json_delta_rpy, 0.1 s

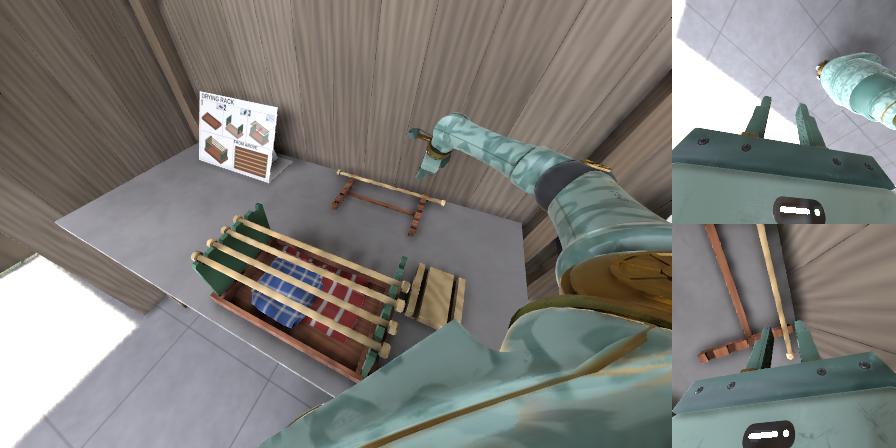R 553 -600 159, 39 -19 -90, 54 -75 39, 31. L 330 506 254, 0 1 -100, -42 -91 0, 36. Base. Head -28 48. Camera 116 -37 611, 59 -31 -74, -47 -88 0

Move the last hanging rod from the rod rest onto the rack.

{"right": {"position": {"x": 1.3, "y": -2.8, "z": -22.7}, "rotation": {"roll": -2.2, "pitch": -1.6, "yaw": -0.2}, "grip": 0.25}}
